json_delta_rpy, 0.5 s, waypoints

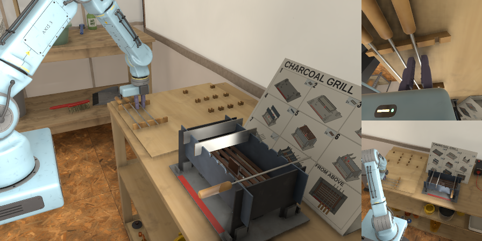R 523 251 29, 0 0 -100, 100 4 0, 14. Base. Camera 209 -739 510, 39 79 -47, 90 -44 1

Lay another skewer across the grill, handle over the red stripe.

{"arm": {"grip": 0.00}, "base": {"forward": -0.1, "left": 0.0, "turn_left": 0.0}}
